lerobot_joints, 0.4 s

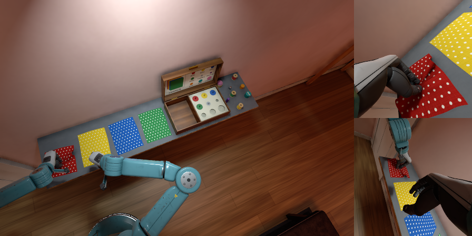R joints 116 71 -103 133 -104 56 -147, 439 -211 153, 0 0 -100, 82 58 0, 36, tips 15 21 125, 21 72 125, 4 72 125. L joints 91 14 -100 90 42 -74 90, 570 13 15, 2 0 -100, -100 -3 -2, 5, tips 15 -25 124, 20 -43 123, 4 -48 124. Torso joints 248. Base. Camera 182 -385 1136, 32 -23 -92, -40 -91 9
{"right_j1.pos": 116.3, "right_j2.pos": 70.5, "right_j3.pos": -103.1, "right_j4.pos": 133.3, "right_j5.pos": -104.2, "right_j6.pos": 55.5, "right_j7.pos": -146.9, "right_grip.pos": 37, "right_thumb_x.pos": 15.3, "right_thumb_y.pos": 21.2, "right_thumb_z.pos": 124.7, "right_index_x.pos": 21.4, "right_index_y.pos": 72.1, "right_index_z.pos": 125.1, "right_middle_x.pos": 3.8, "right_middle_y.pos": 72.1, "right_middle_z.pos": 125.4, "left_j1.pos": 90.7, "left_j2.pos": 13.6, "left_j3.pos": -100.1, "left_j4.pos": 89.7, "left_j5.pos": 41.8, "left_j6.pos": -74.1, "left_j7.pos": 89.8, "left_grip.pos": 5, "left_thumb_x.pos": 15.4, "left_thumb_y.pos": -25.5, "left_thumb_z.pos": 123.9, "left_index_x.pos": 20.2, "left_index_y.pos": -42.6, "left_index_z.pos": 122.8, "left_middle_x.pos": 4.0, "left_middle_y.pos": -47.6, "left_middle_z.pos": 124.3, "t1.pos": 248.4, "forward.pos": 0.0, "left.pos": 0.0, "turn_left.pos": 0.0}

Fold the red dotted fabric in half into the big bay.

{"right_j1.pos": 116.3, "right_j2.pos": 70.5, "right_j3.pos": -103.1, "right_j4.pos": 133.3, "right_j5.pos": -104.1, "right_j6.pos": 55.5, "right_j7.pos": -147.0, "right_grip.pos": 38, "right_thumb_x.pos": 15.5, "right_thumb_y.pos": 21.3, "right_thumb_z.pos": 124.8, "right_index_x.pos": 21.4, "right_index_y.pos": 72.7, "right_index_z.pos": 125.8, "right_middle_x.pos": 3.8, "right_middle_y.pos": 71.6, "right_middle_z.pos": 125.3, "left_j1.pos": 90.5, "left_j2.pos": 13.5, "left_j3.pos": -100.4, "left_j4.pos": 89.6, "left_j5.pos": 41.3, "left_j6.pos": -73.9, "left_j7.pos": 90.1, "left_grip.pos": 0, "left_thumb_x.pos": 16.3, "left_thumb_y.pos": -46.7, "left_thumb_z.pos": 118.8, "left_index_x.pos": 19.8, "left_index_y.pos": -35.6, "left_index_z.pos": 119.4, "left_middle_x.pos": 4.4, "left_middle_y.pos": -40.5, "left_middle_z.pos": 122.3, "t1.pos": 248.2, "forward.pos": 0.0, "left.pos": -0.1, "turn_left.pos": 0.0}
